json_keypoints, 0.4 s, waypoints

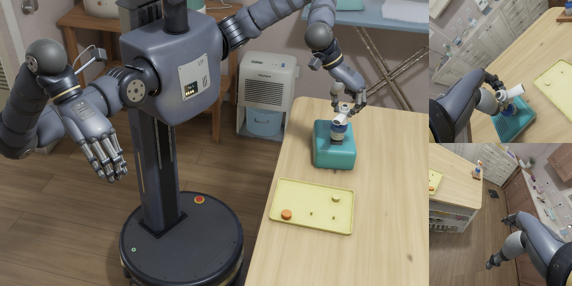R 355 -497 350, 0 0 -100, 100 0 0, 96, tips 15 -12 123, 21 106 124, 4 106 125, -13 107 122, -28 104 102. L 547 160 220, 0 -1 -100, -94 -33 0, 23, tips 15 -25 124, 24 -62 125, 6 -64 125, -10 -43 56, -22 -41 51. Base. Camera 1016 -874 966, -53 57 -62, 73 68 -1
{"right": {"points": [355.1, -497.0, 469.7, 297.0, -496.9, 349.8, 413.0, -496.9, 349.7], "thumb": [14.9, -12.0, 123.1], "index": [21.1, 105.6, 124.2], "middle": [3.9, 106.3, 125.3], "ring": [-12.6, 106.7, 121.6], "little": [-28.2, 104.3, 102.2]}, "left": {"points": [546.5, 161.1, 339.8, 526.5, 153.3, 219.8, 566.7, 167.5, 219.8], "thumb": [14.6, -25.4, 124.3], "index": [23.5, -62.3, 125.1], "middle": [5.9, -63.8, 125.1], "ring": [-10.2, -42.8, 55.6], "little": [-21.9, -41.4, 51.1]}, "base": [0.0, 0.0, 0.000]}

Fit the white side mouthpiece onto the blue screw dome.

{"right": {"points": [354.9, -496.9, 469.6, 296.9, -496.8, 349.6, 412.9, -496.8, 349.6]}, "left": {"points": [530.2, 183.9, 359.8, 518.9, 175.3, 239.8, 542.2, 192.1, 239.8], "thumb": [16.0, -40.9, 120.1], "index": [22.5, -53.4, 122.4], "middle": [5.8, -56.7, 122.6], "ring": [-10.6, -42.4, 56.1], "little": [-21.4, -41.0, 51.6]}, "base": [0.1, 0.0, -0.001]}
